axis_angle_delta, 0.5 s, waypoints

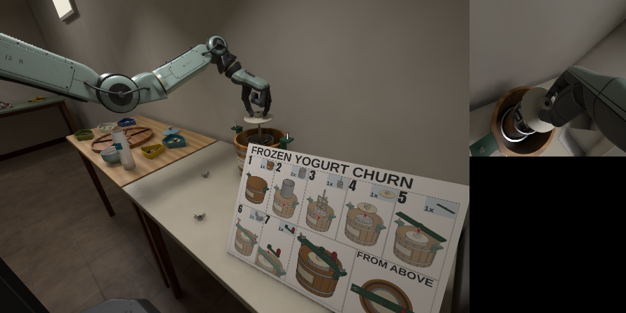R 852 97 262, 3 -1 -100, 80 -60 3, 16, tips 19 32 148, 21 80 150, 8 54 76, -14 52 68. Base. Camera 473 -618 505, 31 83 -46, 91 -39 -10

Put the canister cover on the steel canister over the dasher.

position: 0.1 -0.1 -2.8; rotation: 0.04 1.00 0.02 0.5; gripper: 0.2; thumb: 0.3 1.8 -0.5; index: 0.3 -1.8 -0.5; middle: 0.0 0.0 0.0; ring: 0.0 0.0 0.0
base: 0.0 0.0 0.0
